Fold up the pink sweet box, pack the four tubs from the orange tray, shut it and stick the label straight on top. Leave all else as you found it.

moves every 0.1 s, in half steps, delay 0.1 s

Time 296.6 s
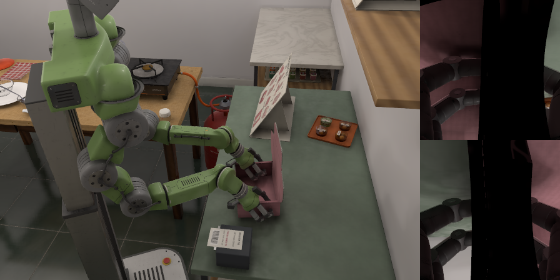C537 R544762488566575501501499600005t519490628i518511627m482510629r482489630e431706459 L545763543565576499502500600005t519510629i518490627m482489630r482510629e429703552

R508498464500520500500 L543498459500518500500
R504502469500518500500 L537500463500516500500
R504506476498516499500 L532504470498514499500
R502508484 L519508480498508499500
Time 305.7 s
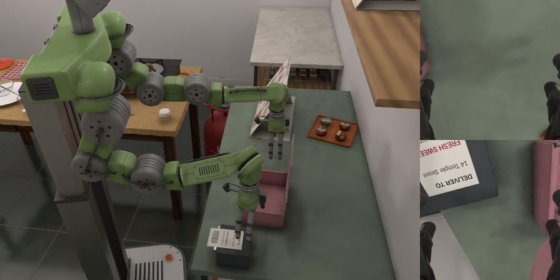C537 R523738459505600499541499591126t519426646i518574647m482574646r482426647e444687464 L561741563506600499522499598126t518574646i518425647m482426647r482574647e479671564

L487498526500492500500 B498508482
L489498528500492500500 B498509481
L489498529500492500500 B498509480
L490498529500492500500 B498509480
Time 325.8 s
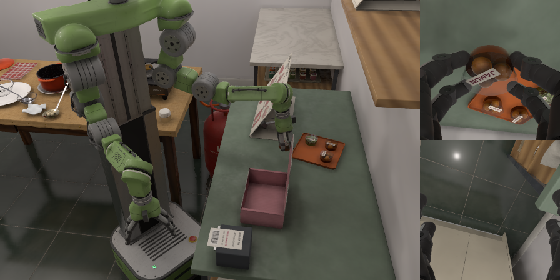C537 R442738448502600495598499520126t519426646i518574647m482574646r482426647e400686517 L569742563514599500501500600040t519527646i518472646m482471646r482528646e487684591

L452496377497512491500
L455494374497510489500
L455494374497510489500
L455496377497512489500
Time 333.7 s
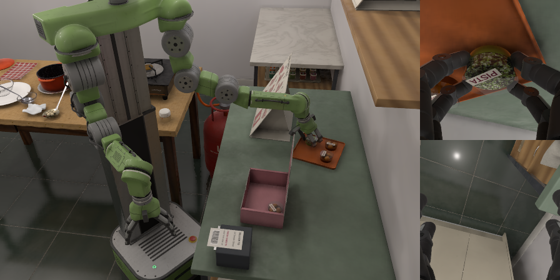C537 R441738448502600495598499520126t519426646i518574647m482574646r482426647e400685517 L607763599536592518455500589040t519528646i518472646m482472646r482529646e509691595

L471414478
L446414458501502501500
L424436437498514510500
L412464424497528520500
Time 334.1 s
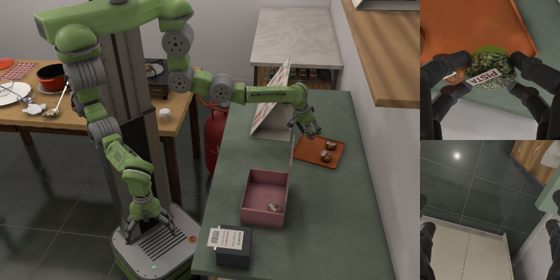C537 R442738449502600495598499520126t519426646i518574647m482574646r482426647e400685517 L602748594536591518456500590040t519528646i518472646m482472646r482529646e502688594

L406482418495538527500
Re501498499 L405488417492542529500e466494491
L405490417492542529500
L406492415494542528500
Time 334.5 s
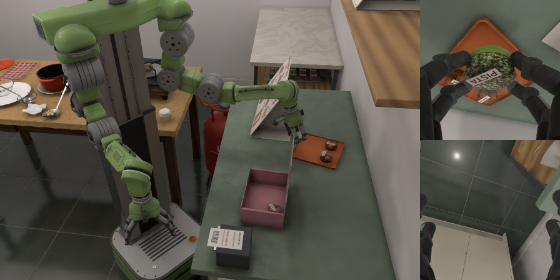C537 R441738448502600495598499520126t519426646i518574647m482574646r482426647e400685517 L582742577524597507480498598040t519528646i518472646m482472646r482529646e492687592

L419492403495536513500
L434494389496526498500
L441494380496520490500
L447494377498520486500
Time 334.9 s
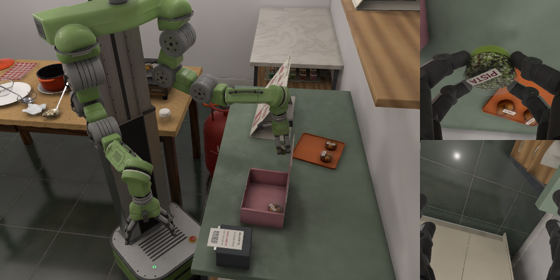C537 R441738448502600495598499520126t519426646i518574647m482574646r482426647e400685517 L565741555516599499506500600040t519528646i518472646m482472646r482529646e485686589

L450494377498520483500
L454498381496518484500
L473514393495512486500
L493534411495506489500
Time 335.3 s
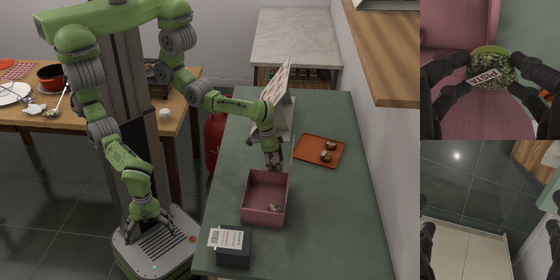C537 R441738448502600495598499520126t519426646i518574647m482574646r482426647e400685517 L554740528528596495520499598040t519528646i518472646m482472646r482529646e480687584

L502554441495502489500
L502568470496502487500
L500570492496502490500
L499562501496500490500
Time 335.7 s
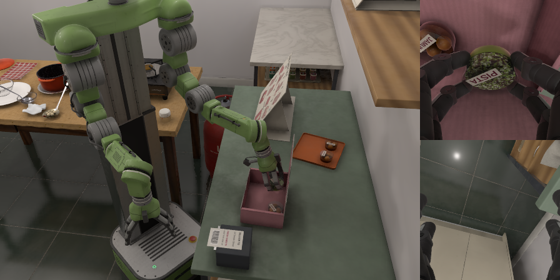C537 R441738448502600495598499520126t519426646i518574647m482574646r482426647e400685517 L554751514536593492523499597040t519528646i518472646m482472646r482529646e481691578

L498550504
L498538504
L500520503
hold
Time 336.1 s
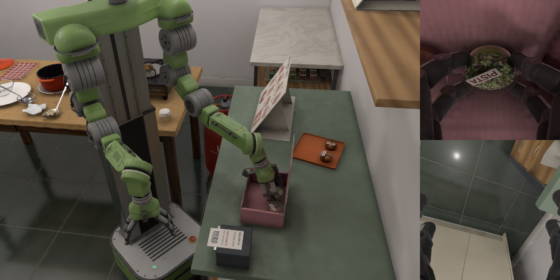C537 R441738448502600495598499520126t519426646i518574647m482574646r482426647e400685517 L554763514540591491523500597040t519528646i518472646m482472646r482529646e480696579

hold
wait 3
L498500504
hold
L500500503
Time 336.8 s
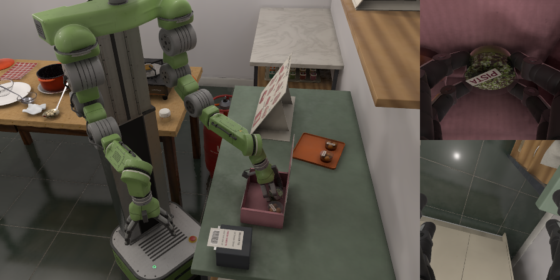C537 R441738448502600495598499520126t519426646i518574647m482574646r482426647e400685517 L554763514540591491523500597040t519528646i518472646m482472646r482528646e480696579

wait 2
Lt500495499i500507498m500507498r500492498
Lt500501500i500501500m500501500r500499500
Li500499500m500499500r500501500
Lt500502500i500499500m500499500r500502500
Lt500502500i500498500m500498500r500502500
Lt500503500i500497500m500498500r500502500
Lt500510501i500490501m500491500r500508500
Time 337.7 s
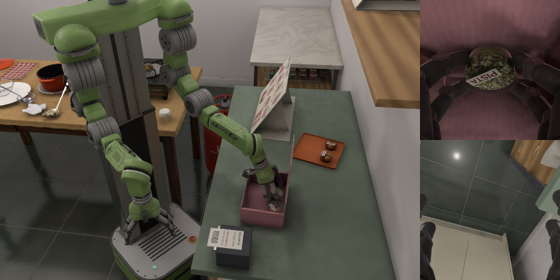C537 R441738448502600495598499520126t519426646i518574647m482574646r482426647e400685517 L554763514540591491523500597043t519530646i518470646m482469646r482531647e480696579

Lt499517500i500482501m500487500r500512500
Lt499517500i500481500r500511500
Lt499514499i500484500
Li500489499
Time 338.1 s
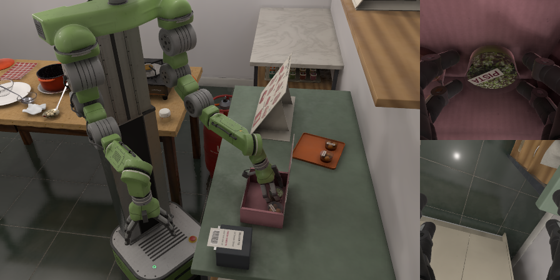C537 R441738448502600495598499520126t519426646i518574647m482574646r482426647e400685517 L554763514540591491523500597071t518544646i518457646m482459647r482541647e480696579

Li500494500
Lt500499500i500501500m500502500r500498500
Lt500491501i500512501m500509500r500491500
L500480503t501486500i500520500m500516498r500484498
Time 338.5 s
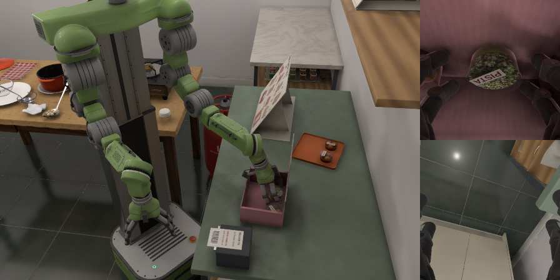C537 R441738448502600495598499520126t519426646i518574647m482574646r482426647e400685517 L554763514540591491523500597086t518550646i518449646m482456646r482544647e480696579

L500444503t501485500i500522499m500517498r500483498
L500414508501500504500t500501500i500498500m500492500r500508500
L498402527503500511500
L508416558502498517500
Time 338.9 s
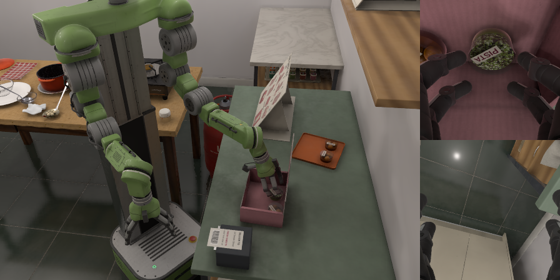C537 R441738448502600495598499520126t519426646i518574647m482574646r482426647e400685517 L554753515539592491523500597054t519536646i518467646m482470645r482530646e480693580

L524456595505494520500t500503500
L536484617505490520500
L540494624504488518500
L540494624504490518500
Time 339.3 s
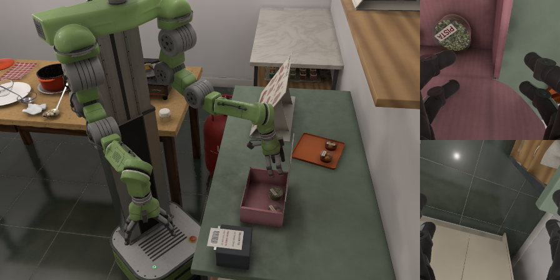C537 R441738448502600495598499520126t519426646i518574647m482574646r482426647e400685517 L558742533527596494519501598071t518544647i518456646m482457646r482543646e481688585

L539494626504490518500
L548494609504486513500
L561498582504480499500
L579502552505474485500
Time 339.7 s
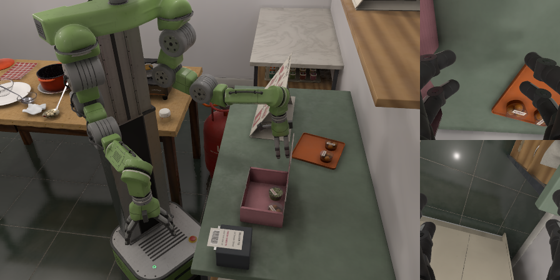C537 R441738448502600495598499520126t519426646i518574647m482574646r482426647e400685517 L567742559515599498511501599072t518544647i518456646m482456646r482544646e487685590

L594506527504470472500
L602508511502468468500
L603510507502470468500
L603518507502478473500
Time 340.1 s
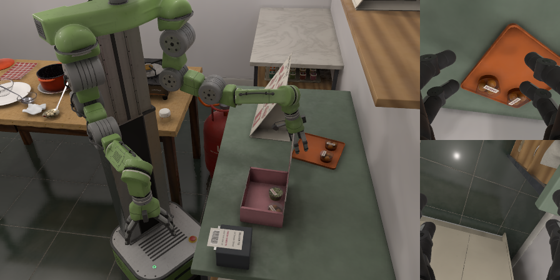C537 R441738448502600495598499520126t519426646i518574647m482574646r482426647e400685517 L587743567529596504489499599072t518544647i518456646m482456646r482544646e496687589

L603528507
L595538507
L581542504
L554534504
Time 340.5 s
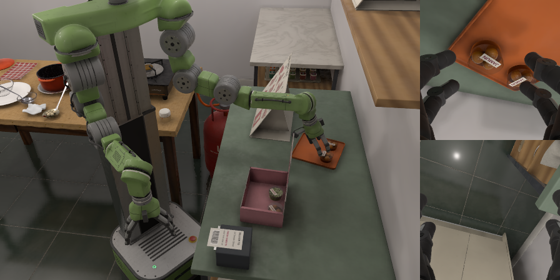C537 R441738448502600495598499520126t519426646i518574647m482574646r482426647e400685517 L610750568538592509479499598072t518544647i518456646m482456646r482544646e512685585

L523512501
hold
hold
hold
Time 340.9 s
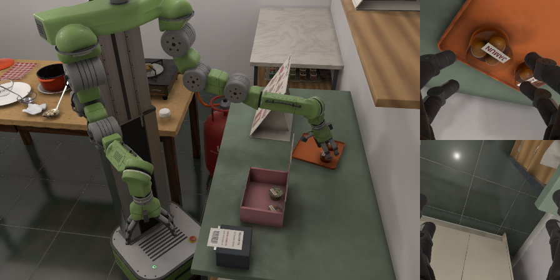C537 R442738448502600495598499520126t519426646i518574647m482574646r482426647e399685517 L617754569539592508479500598072t518544647i518456646m482456646r482544646e519683584

hold
hold
L499498499
hold
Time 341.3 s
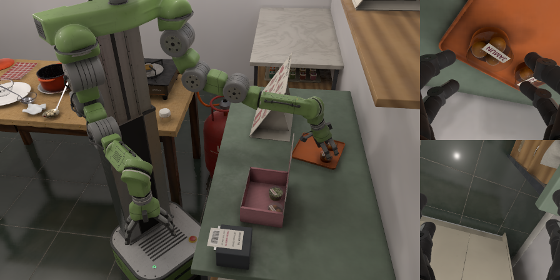C537 R441738448502600495598499520126t519426646i518574647m482574646r482426647e400685517 L617754569539591508480500598072t518544647i518456646m482456646r482544646e519683584

hold
L497498500
hold
L497500500t500497500i500503500m500503500r500497500
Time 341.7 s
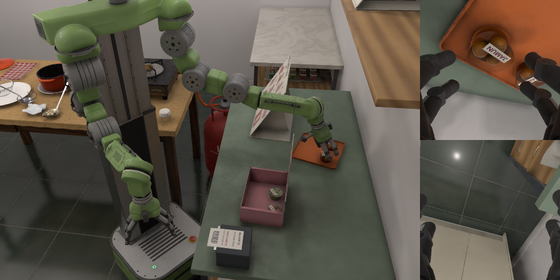C537 R441738448502600495598499520126t519426646i518574647m482574646r482426647e399685517 L617754569540591508480500598072t518544647i518456646m482456646r482544646e519683584

L499514499t500491500i500509500m500509500r500491500
L500532500500502500500t500488500i500512500m500512500r500488500
L499540501t500488500i500512500m500512500r500488500
L499536501t500488500i500512500m500512500r500488500
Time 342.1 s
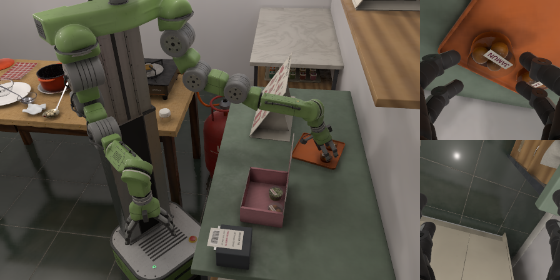C537 R441738448502600495598499520126t519426646i518574647m482574646r482426647e400685517 L617758568539592508480500598057t518536647i518463646m482463646r482537646e520684584

L496522501t500489500i500512500m500511500r500488500
Lt500499499i500502499m500503499r500497499
Lt500495498i500508498m500509498r500492498
Lt500490496i500515495m500516495r500486495
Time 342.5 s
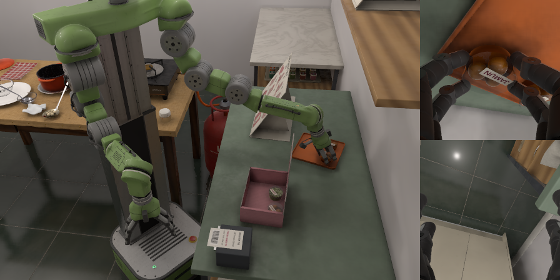C537 R441738448502600495598499520126t519426646i518574647m482574646r482426647e400685517 L617763568540591508480500598041t518528647i518471647m482470647r482529647e521685584

Lm500516496r500485496
L499496501m500516496
L499466501
L492432500
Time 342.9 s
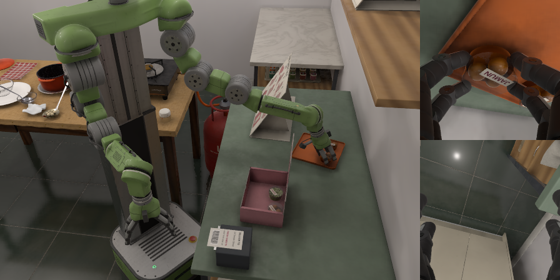C537 R441738448502600495598499520126t519426646i518574647m482574646r482426647e400685517 L617763568539592508480500598040t519528646i518472646m482471646r482528646e521685584

L463412499
L428412497500502500500
L398434494500512511500
L381462494499520523500
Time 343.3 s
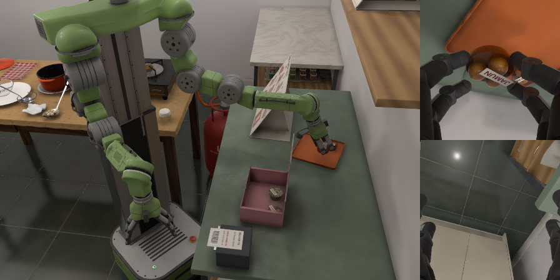C537 R442738448502600495598499520126t519426646i518574647m482574646r482426647e399685517 L610747568540591507481500598040t519528646i518472646m482471646r482528646e510685586

L373480494499526531500
L371488492499530534500
L376490482499528531500
L386492467499526525500
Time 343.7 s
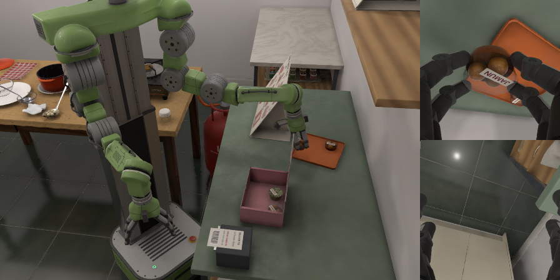C537 R441738448502600495598499520126t519426646i518574647m482574646r482426647e400685517 L582742566523597501500499600040t519528646i518472646m482471646r482528646e495685590

L407492431500518514500
L429492396500512503500
L440494381500508497500
L441496380499508496500
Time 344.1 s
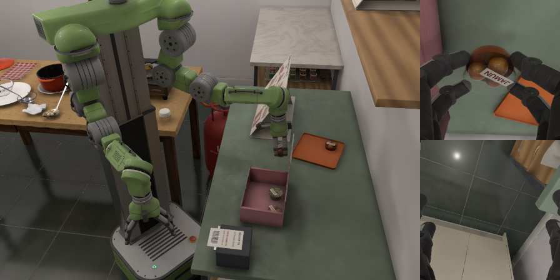C537 R441737449502600495598499520126t519426646i518574647m482574646r482426647e400685517 L562741552514599499514500599040t519528646i518472646m482471646r482528646e485683588

L441494380496508496500
L441492380496508496500
L440492381497508494500
L441496382497508494500
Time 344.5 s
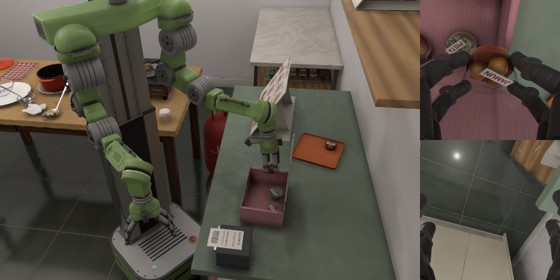C537 R441738448502600495598499520126t519426646i518574647m482574646r482426647e400685517 L550740526517598497520499598040t519528646i518472646m482471646r482528646e483683581

L445514398496506493500
L451534419495504491500
L465556451493502484500
L479568475492500477500
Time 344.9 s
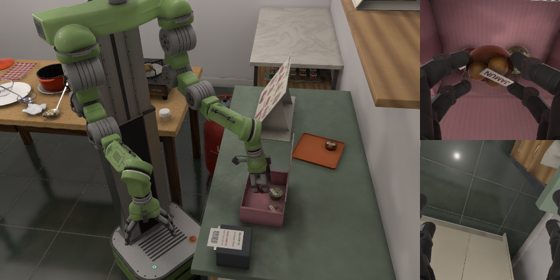C537 R441738448502600495598499520126t519426646i518574647m482574646r482426647e400685517 L538744503523597495524499597040t519528646i518472646m482471646r482528646e482683571

L489570494492500477500
L494564503494500479500
L498552504
L500540503
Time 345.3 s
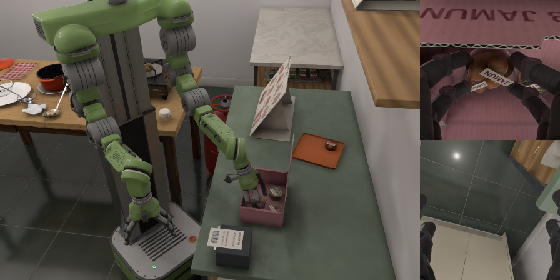C537 R441738448502600495598499520126t519426646i518574647m482574646r482426647e400685517 L536758499538592492523499597040t519528646i518472646m482471646r482528646e477691573

L500520500
L500506503499502499500
hold
hold
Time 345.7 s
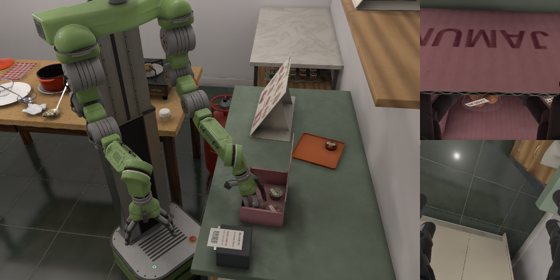C537 R441738448502600495598499520126t519426646i518574647m482574646r482426647e400685517 L536763499539592491524500597040t519528646i518472646m482471646r482528646e476693573

Lt500493498i500510498m500512497r500489497
Lt500498499i500503499m500504499r500496499
Lt500501500i500499500m500499500r500501500
Lt500501500i500499500m500499500r500501500
Lt500502500i500498500m500498500r500501500
Lt500502500i500498500m500498500r500502500
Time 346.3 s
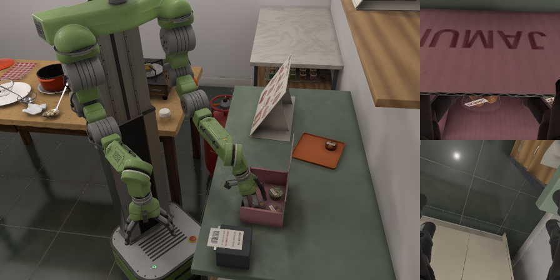C537 R441738448502600495598499520126t519426646i518574647m482574646r482426647e400685517 L536763500539591490524500597043t519529646i518471646m482469646r482530646e476693573

Lt500506500i500494500m500494500r500506500
Lt500512500i500486500m500489500r500512500
Lt500512500i500482500m500489500r500512500
Li500483500r500508500
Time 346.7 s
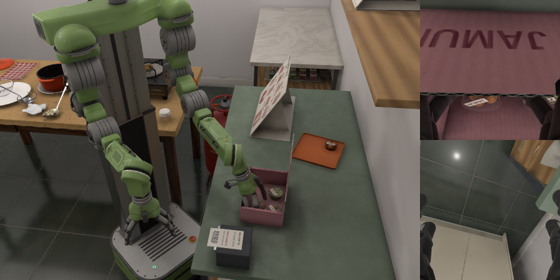C537 R441738448502600495598499520126t519426646i518574647m482574646r482426647e400685517 L536763500539591490524500597054t519536646i518466646m482464646r482536646e476693573

Li500487500
hold
Li500495500
Lt500500501i500499501
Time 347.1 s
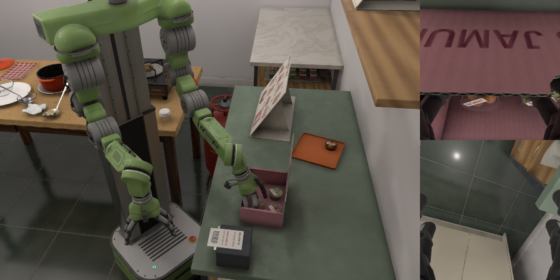C537 R441738448502600495598499520126t519426646i518574647m482574646r482426647e400685517 L536763500539591490524500597078t519544646i518449646m482457646r482543646e476693574

L499492501i500500501
L499460501i500502501
L500426503501498501500i500505500
L505414511502500514500i500506500e513470493
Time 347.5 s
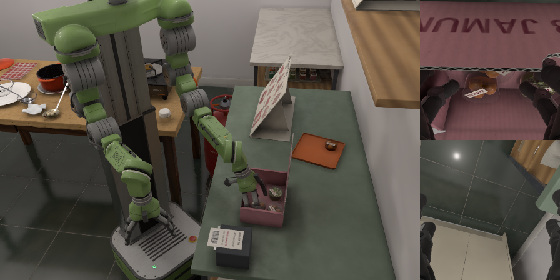C537 R441738448502600495598499520126t519426646i518574647m482574646r482426647e400685517 L536758500539591490524500597078t519544647i518450647m482457646r482544646e476692574

Re501506499 L515418524506500527500i500505500e529462487
L531440553506498527500e530470499
L546466583505496520500
L554484606505494514500
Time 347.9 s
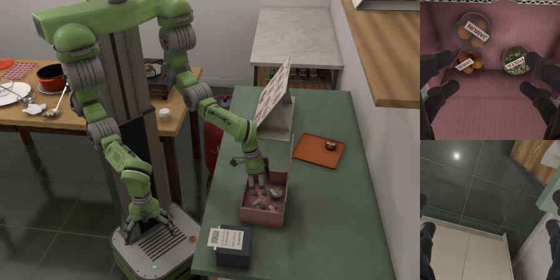C537 R441738448502600495598499520126t519426646i518574647m482574646r482426647e400686517 L540743508524597493523501597072t519544647i518455647m482457646r482544646e480686574

L556492620504494510500
L559496626503494509500
L560498625503494509500
L560496622504494507500
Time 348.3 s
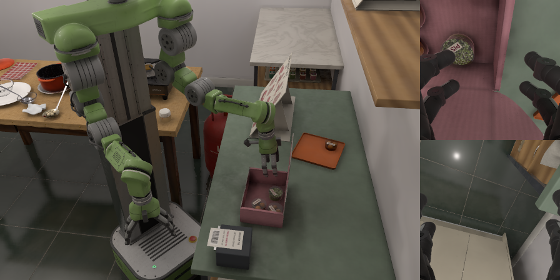C537 R441738448502600495598499520126t519426646i518574647m482574646r482426647e400686517 L553742533517598496519501598072t519544647i518455647m482457646r482544646e482685583

L560496622503494506500
L560498622503494506500
L562498618504492504500
L584500594503486492500
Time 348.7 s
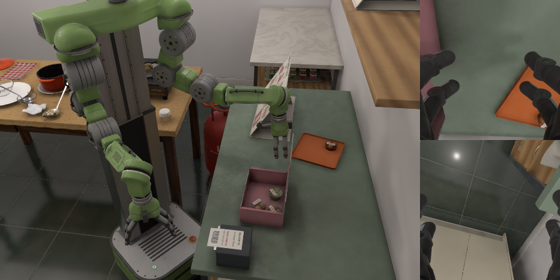C537 R441738448502600495598499520126t519426646i518574647m482574646r482426647e400686517 L566741559512599497515501599072t519544647i518455647m482457646r482544646e486685590

L607504567502480479500
L620504551501478472500
L622504547501478469500
L620506549501478469500
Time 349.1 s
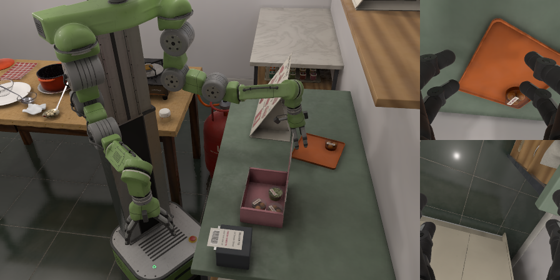C537 R441738448502600495598499520126t519426646i518574647m482574646r482426647e400686517 L590743574525597500501500600072t519544647i518455647m482457646r482544646e497685592

L618510548502480470500
L611522544501488480500
L601534540
L587542533
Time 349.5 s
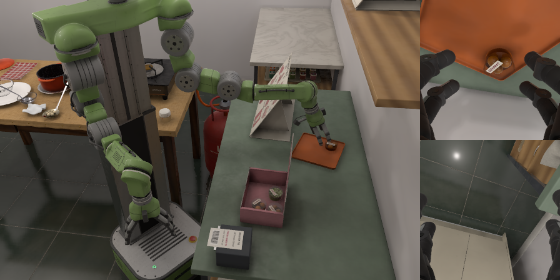C537 R441738448502600495598499520126t519426646i518574647m482574646r482426647e400686517 L615747584538592504489500599072t519544647i518455647m482457646r482544646e512685593

L569542526
L538524514
L510504505502500496500
hold
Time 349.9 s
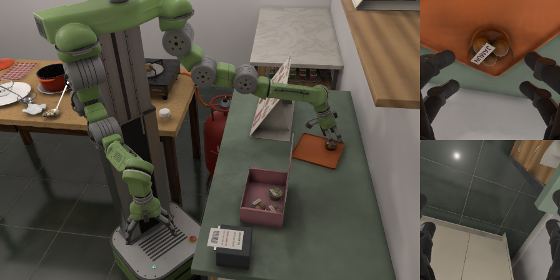C537 R442738449502600495598499520126t519426646i518574647m482574646r482426647e400686517 L628754589539592504489500599072t519544647i518455647m482457646r482544646e528678594

hold
L499496499
hold
L500508500t500495500i500505500m500506501r500494501
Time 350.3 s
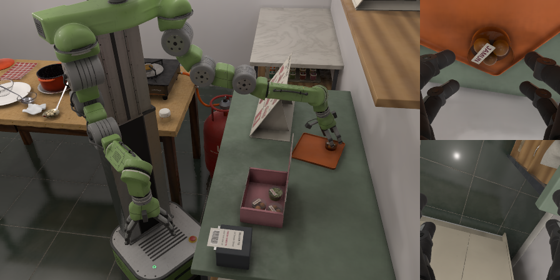C537 R441738448502600495598499520126t519426646i518574647m482574646r482426647e400686517 L627754589540591505489500599072t519544647i518455647m482457646r482544646e527679594

L499524501t500489500i500511500m500512501r500489501
L499536501t500488499i500512499m500512500r500488500
L497540500t500488500i500512500m500512500r500488500
L497528500t500488500i500512500m500513500r500487500
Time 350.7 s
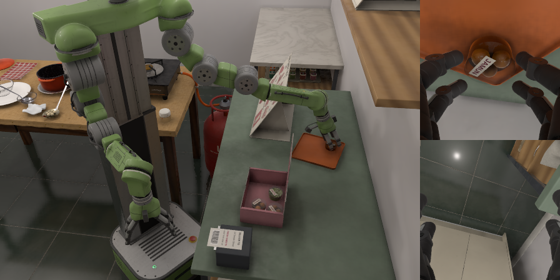C537 R442738448502600495598499520126t519426646i518574647m482574646r482426647e400686517 L628761589540592505489500599051t519533647i518466646m482467647r482533647e529679594

L497512500t500490500i500512500r500489500
Lt500498499i500504499m500506498r500495498
Lt500494497i500510497m500513496r500489496
Lt500490496i500516495m500518494r500484494
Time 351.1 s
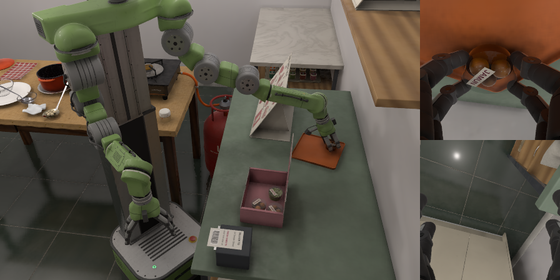C537 R441738448502600495598499520126t519426646i518574647m482574646r482426647e400686517 L628763589540591505489500599042t519528647i518470647m482471647r482529647e530679593

Li500515496
L496482501m500516495
L496450501
L480424494
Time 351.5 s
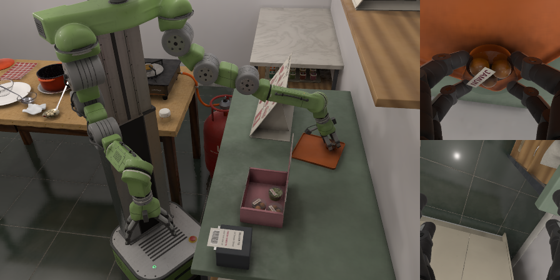C537 R442738448502600495598499520126t519426646i518574647m482574646r482426647e400686517 L628761589540592505489500599040t519528646i518472646m482472646r482528646e530679594

L450412482t499490497
L419424469500504503500
L398450462500508511500
L387474456499512520500
